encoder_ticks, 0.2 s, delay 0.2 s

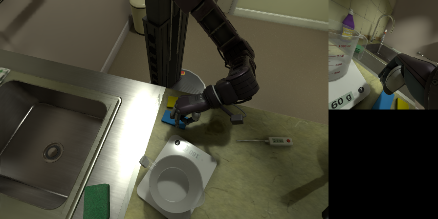R joints 53 -10 56 109 82 81 -119, 320 -488 103, -5 -42 -91, -78 -55 29, 0, tips 18 37 68, 15 40 104, 5 36 62, -9 34 56, -19 32 50. Torso joints 676. Camera 400 -649 577, -27 33 -90, 78 63 0
2650,1936,2680,3289,2977,2964,699,0,18,37,68,15,40,104,5,36,62,-9,34,56,-19,32,50,676

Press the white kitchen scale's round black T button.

2672,1910,2658,3351,2943,2967,644,0,18,38,67,15,38,104,5,36,63,-9,34,56,-18,32,50,676
